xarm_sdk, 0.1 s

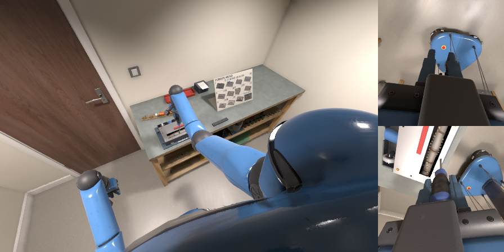R 663 -244 1072, 0 0 -100, -82 -57 0, 30. L 411 231 1003, 1 0 -100, 0 -100 0, 22. Base. Head -27 52. Camera 97 -34 1763, 55 -28 -79, -45 -89 0
right.set_servo_cartesian([663.0, -243.5, 1071.9, 179.9, 0.1, -55.2])
right.set_gripper_position(269)
left.set_servo_cartesian([410.9, 230.6, 1003.2, 179.9, -0.4, -0.1])
left.set_gripper_position(197)
base.move(0.0, 0.0, 0.0)
head.move(-27.0, 51.9)

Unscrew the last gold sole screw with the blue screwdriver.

right.set_servo_cartesian([662.4, -231.0, 1072.1, 179.8, 0.1, -82.2])
right.set_gripper_position(1)
left.set_servo_cartesian([410.9, 230.5, 1003.2, 179.9, -0.3, -0.1])
base.move(0.2, 0.0, 0.0)
